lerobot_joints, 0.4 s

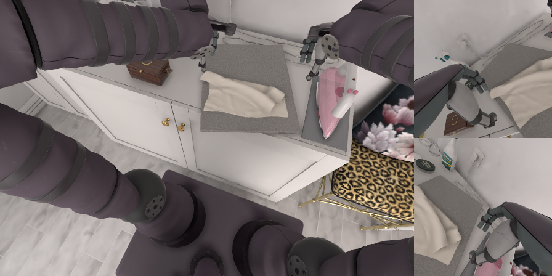R joints -18 7 9 118 -44 33 36, 558 -87 1055, 1 0 -100, 96 29 1, 54, tips 15 3 140, 24 72 141, 6 72 141, -9 32 71, -22 32 63. L joints -11 -11 9 134 -53 38 57, 484 198 1055, 1 0 -100, -99 -10 -1, 54, tips 15 -3 140, 24 -72 141, 6 -72 141, -9 -32 71, -22 -31 63. Torso joints 453. Camera 30 23 1477, 43 17 -89, 36 -93 0
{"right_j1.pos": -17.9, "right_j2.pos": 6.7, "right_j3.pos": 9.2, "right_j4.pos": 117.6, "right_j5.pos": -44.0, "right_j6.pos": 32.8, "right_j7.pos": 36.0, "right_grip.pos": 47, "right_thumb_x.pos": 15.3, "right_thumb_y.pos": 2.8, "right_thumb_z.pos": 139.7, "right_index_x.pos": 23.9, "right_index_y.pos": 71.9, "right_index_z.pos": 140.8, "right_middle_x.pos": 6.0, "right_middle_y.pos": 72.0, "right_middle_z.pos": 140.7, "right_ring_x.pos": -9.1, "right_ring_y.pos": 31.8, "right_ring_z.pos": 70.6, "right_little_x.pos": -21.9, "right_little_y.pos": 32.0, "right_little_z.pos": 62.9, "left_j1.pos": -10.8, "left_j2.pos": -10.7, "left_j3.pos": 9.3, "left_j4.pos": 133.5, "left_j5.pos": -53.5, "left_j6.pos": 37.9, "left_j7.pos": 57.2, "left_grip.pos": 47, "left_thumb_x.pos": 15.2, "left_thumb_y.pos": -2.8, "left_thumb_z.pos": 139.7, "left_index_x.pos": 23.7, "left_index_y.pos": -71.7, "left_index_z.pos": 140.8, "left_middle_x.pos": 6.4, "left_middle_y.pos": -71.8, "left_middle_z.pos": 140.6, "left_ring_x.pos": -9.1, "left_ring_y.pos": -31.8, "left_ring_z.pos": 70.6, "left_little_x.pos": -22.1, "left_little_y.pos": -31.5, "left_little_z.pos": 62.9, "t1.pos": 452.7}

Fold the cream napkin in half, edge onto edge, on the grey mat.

{"right_j1.pos": -18.2, "right_j2.pos": 3.4, "right_j3.pos": 10.2, "right_j4.pos": 122.5, "right_j5.pos": -42.1, "right_j6.pos": 30.8, "right_j7.pos": 33.5, "right_grip.pos": 28, "right_thumb_x.pos": 15.3, "right_thumb_y.pos": 17.1, "right_thumb_z.pos": 139.8, "right_index_x.pos": 24.0, "right_index_y.pos": 62.7, "right_index_z.pos": 140.9, "right_middle_x.pos": 6.0, "right_middle_y.pos": 62.3, "right_middle_z.pos": 140.7, "right_ring_x.pos": -8.7, "right_ring_y.pos": 31.6, "right_ring_z.pos": 71.2, "right_little_x.pos": -21.9, "right_little_y.pos": 31.4, "right_little_z.pos": 63.2, "left_j1.pos": -11.8, "left_j2.pos": -13.2, "left_j3.pos": 12.7, "left_j4.pos": 138.1, "left_j5.pos": -55.1, "left_j6.pos": 39.8, "left_j7.pos": 64.4, "left_grip.pos": 27, "left_thumb_x.pos": 15.3, "left_thumb_y.pos": -17.6, "left_thumb_z.pos": 139.8, "left_index_x.pos": 23.7, "left_index_y.pos": -62.9, "left_index_z.pos": 140.9, "left_middle_x.pos": 6.6, "left_middle_y.pos": -62.1, "left_middle_z.pos": 140.7, "left_ring_x.pos": -8.7, "left_ring_y.pos": -31.6, "left_ring_z.pos": 71.2, "left_little_x.pos": -21.9, "left_little_y.pos": -31.4, "left_little_z.pos": 63.4, "t1.pos": 452.7}
